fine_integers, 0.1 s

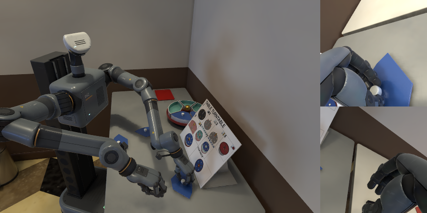R 600 -396 203, 16 2 -99, 98 12 16, 26, tips 16 25 123, 25 68 124, 6 68 124, -13 40 67. L 679 -170 27, 0 0 -100, -93 36 0, 15, tips 16 -28 124, 25 -60 125, 6 -61 124, -13 -40 67. Base. Camera 752 -849 841, -24 83 -51, 96 29 2
59975,-39618,20339,20110,22684,1887,2603,1634,2536,12335,2544,6797,12426,560,6781,12421,-1312,4042,6683,67944,-17017,2694,17777,-25897,-46,1538,1644,-2848,12404,2462,-5956,12498,560,-6116,12395,-1308,-3995,6661,0,0,0

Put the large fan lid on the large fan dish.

59967,-39609,20348,20109,22684,1887,2609,1644,2520,12303,2577,6793,12425,560,6785,12418,-1314,4041,6692,67924,-17012,2683,17777,-25894,-47,0,1745,-3873,12196,2497,-5811,12451,560,-5606,12317,-1308,-3995,6361,1,-1,0
